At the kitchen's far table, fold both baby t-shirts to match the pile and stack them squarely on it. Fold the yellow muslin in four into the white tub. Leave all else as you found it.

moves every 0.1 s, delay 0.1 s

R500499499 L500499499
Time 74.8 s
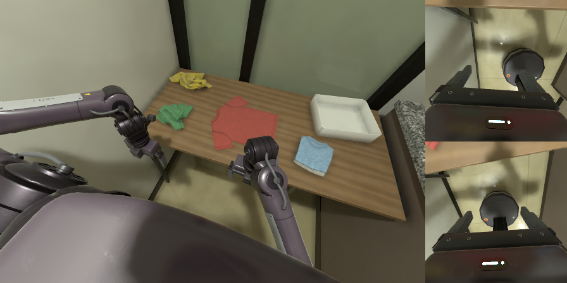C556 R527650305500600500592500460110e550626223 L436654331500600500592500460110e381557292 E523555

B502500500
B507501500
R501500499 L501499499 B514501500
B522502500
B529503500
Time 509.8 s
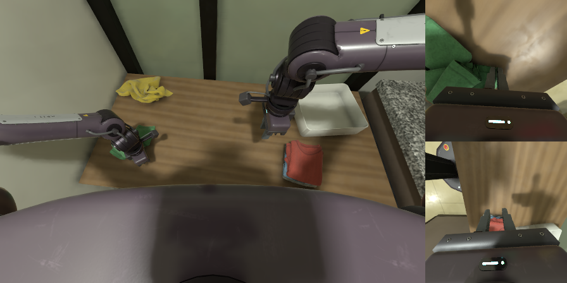C564 R538622314500600500501500600026e602527289 L423681314496600506550507414004e379561279 E500564

R500500500500501504500 L503482500499501499495
R500500500501501504514 L503479500499501499500
R500500499501501505500 L503478500499501500500
R499500499500501505500 L504477501499501500500
R500500500500501505500 L504477501498502499500
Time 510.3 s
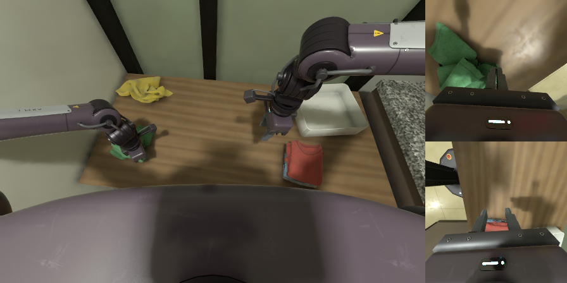C564 R537622315491600500503500600040e607530285 L425669315498600504548505413002e377557277 E500564

R500499501501501505500 L504476501499502498500
R499499500501501506500 L506475502500502498500
R498499500500501506500 L506475502500502497500e498490497
R499498500500501506500 L507473502501503497500e496489495
R499498501501501506500 L508472503501503497500e496491495
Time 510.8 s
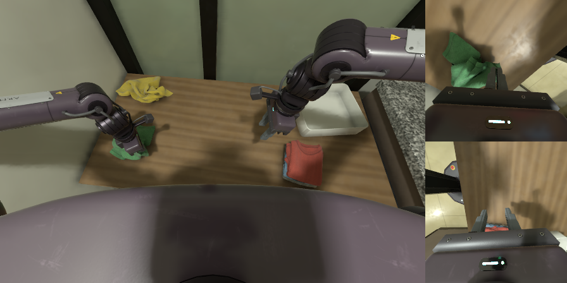C564 R537622316481598501505500600040e612533280 L428656316503600504544503410002e375551273 E500564

R499498500501501506500 L509472503500503496500e498493496
R498498500500500507500 L510471504501503496500e498492495
R499499500500500507500 L510471504501503496500e499491497
R499499501501501507505 L510471503501504496500
R498498500501501507500 L512470504501504496500
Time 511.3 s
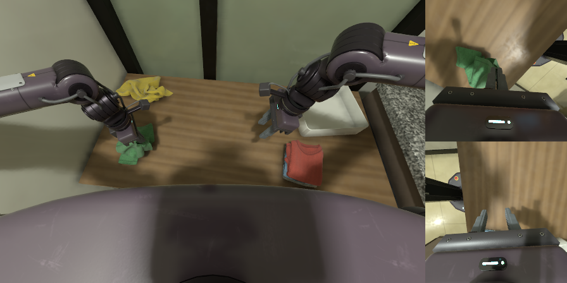C564 R536621316470595502506500600040e616536275 L433641319510599505540501408002e373547270 E500564

R498498500500501507500 L512469504501503496500
R498499500500501507500 L513469504501503496500
R498499501501501508500 L513470504501504495500
R498498500501501508500 L514470504501505494500
R498499500501501507500 L515469504501504494500
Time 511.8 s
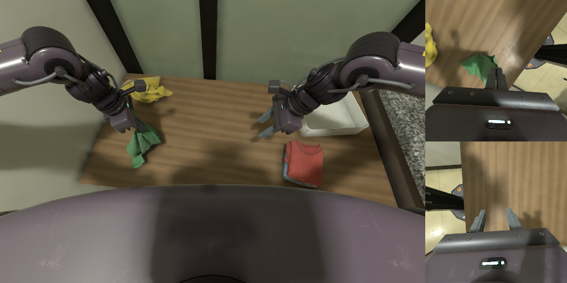C564 R535620317456590504508500600045e620540269 L440624321519598507533500406002e373544269 E500564

R497499500501501507500 L516469503501504494500
R497499500501501507500 L517470504502505493500e501492501
R498498500501501507500 L517470504502505493500e501490501
R498498500500502508500 L517471504502504493500
R497499500500501508500 L518471504501504494500
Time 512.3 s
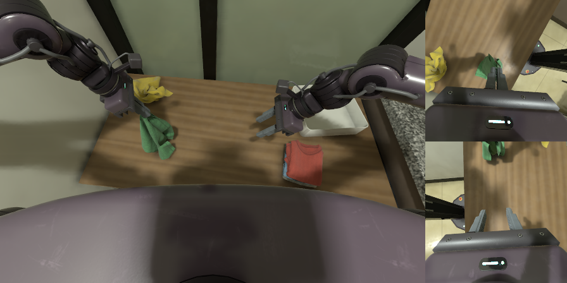C564 R533620318445583506510500600045e623543263 L449608324531595507525499403002e373540268 E500564

R497499500501501507500 L518471503501504494500
R498499500501501507500 L518472503502504494500
R498498500501501507500 L518473503502505493500
R498498500501501507500 L518473502501505493500
R498498500501501506500 L517474502501504494500
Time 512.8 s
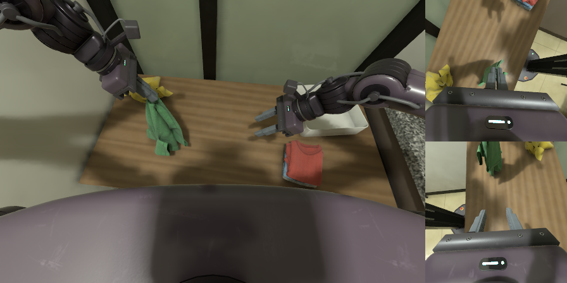C564 R532620319434575508512500599045e625546258 L459593326543590507517499401002e374537271 E500564

R498499500501501506500 L517474501501503493500
R498500500501500506500 L518475501501503492500
R498499500501500506500 L517476501501504492500e503494503
R498499501501500506500 L516477501501504493500
R498499500501501506500 L516478500501503493500
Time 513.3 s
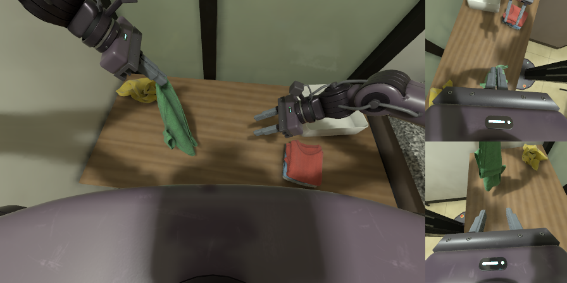C564 R531620319426566510513500599045e626548254 L468579328555583505510499400002e376534272 E500564

R498499500501501506500 L516479500501503493500
R498499500501500505500 L515480500500503493500
R499500500501500505500 L515481499500503494500
R499500500500500505500 L514482499501503494500
R498500499500500504500 L513483500501503494500
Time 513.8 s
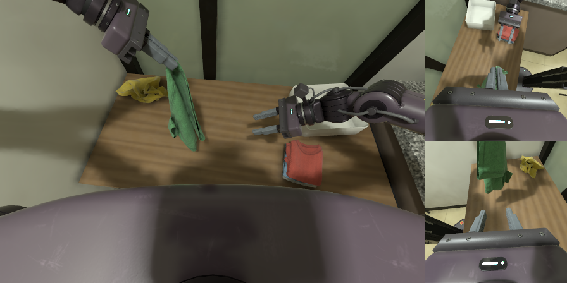C564 R530620320419558511513500599045e626550253 L477568328565576502504499400002e378532275 E500564

R498500499501500504500 L513484499500503494500
R499500500501501504500 L511485499500502495500
L506491499
L502497498
hold
